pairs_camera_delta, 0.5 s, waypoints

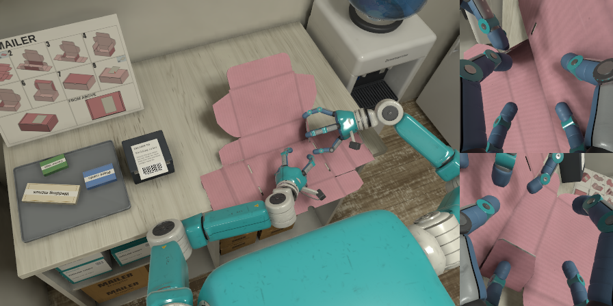R 235 -57 1158, -92 26 30, -28 -96 -2, 92, tips 0 -53 123, 53 0 124, 0 52 124, -52 0 123. L 194 27 1166, 32 -54 78, 54 78 32, 66, tips 0 40 123, 39 0 123, 0 -39 123, -40 0 124. Base. Camera 1901, 2 -52 -85

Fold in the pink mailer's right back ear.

R: position x=+10 y=-8 z=+0 rotation rx=-0.1 ry=-0.1 rz=+0.1 grip=+1 thumb thumb_x=+0 thumb_y=+0 thumb_z=+0 index index_x=+0 index_y=+0 index_z=+0 middle middle_x=+0 middle_y=+0 middle_z=+0 ring ring_x=+0 ring_y=+0 ring_z=+0 | L: position x=-1 y=+5 z=+8 rotation rx=-0.7 ry=+0.3 rz=-0.3 grip=+4 thumb thumb_x=+0 thumb_y=+3 thumb_z=+0 index index_x=+0 index_y=+0 index_z=+0 middle middle_x=+0 middle_y=+0 middle_z=+0 ring ring_x=-14 ring_y=+0 ring_z=-1 | base forward=+0 left=+0 turn_left=+0.0
